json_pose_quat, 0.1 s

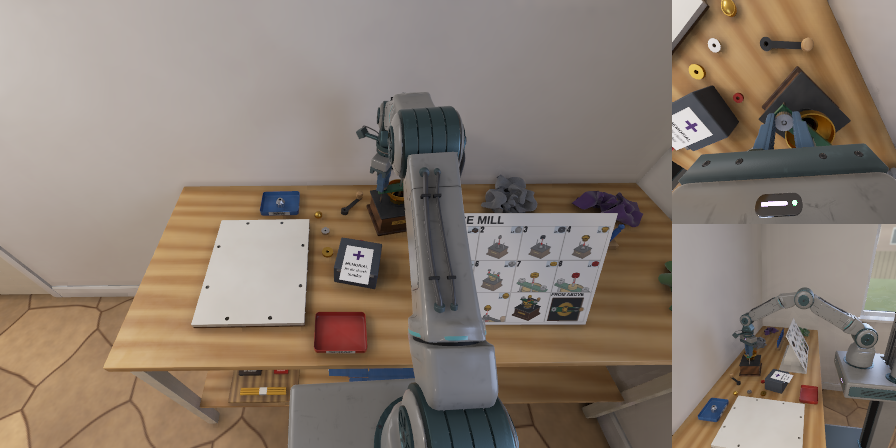R 715 -30 158, 0 1 -100, 82 -57 -1, 23. Base. Head -3 49. Camera 2 146 800, 66 -3 -75, -5 -100 0
{"arm": {"position": [0.715, -0.030, 0.158], "rotation": [0.004, -0.885, -0.466, -0.002], "gripper": 0.023}, "base": [0.000, 0.000, 0.000], "head": [-0.051, 0.849]}

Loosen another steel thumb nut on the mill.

{"arm": {"position": [0.715, -0.030, 0.159], "rotation": [0.002, -0.730, -0.683, -0.004], "gripper": 0.000}}
